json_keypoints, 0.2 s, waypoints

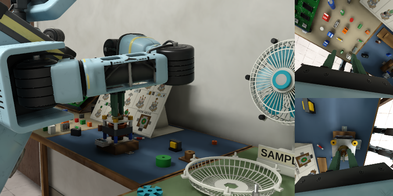R 430 -62 130, 0 0 -100, -96 -27 0, 23. L 402 330 169, 0 1 -100, 35 -94 -1, 47. Base. Camera -249 -971 371, 66 73 -17, 75 -66 1
{"right": {"points": [430.1, -61.5, 250.1, 450.9, -56.1, 130.1, 409.7, -67.6, 130.0]}, "left": {"points": [402.2, 329.6, 288.6, 413.7, 298.6, 168.5, 390.5, 361.8, 168.8]}, "base": [0.0, 0.0, 0.000]}

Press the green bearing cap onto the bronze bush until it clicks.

{"right": {"points": [430.3, -63.0, 287.0, 451.3, -57.4, 167.0, 410.2, -68.9, 166.9]}, "left": {"points": [402.1, 329.7, 288.6, 413.7, 298.7, 168.4, 390.4, 361.8, 168.8]}, "base": [0.1, 0.0, 0.000]}
